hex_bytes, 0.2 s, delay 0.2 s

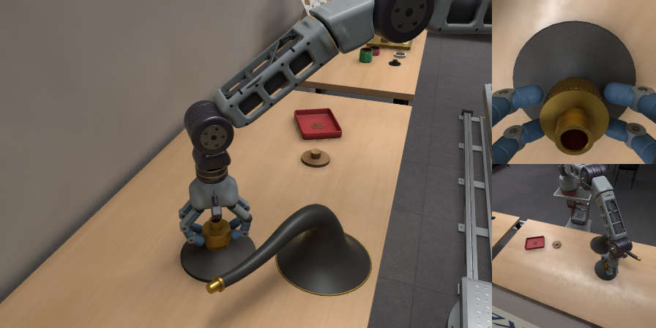R -74 622 697, 0 100 1, -99 0 -16, 53, tips 18 -34 134, 18 34 134, -18 34 134, -18 -34 134. Camera 677, -1 54 84, 100 2 0

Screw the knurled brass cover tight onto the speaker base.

8028047FB8088172E6960800800800800800800800800800800800800
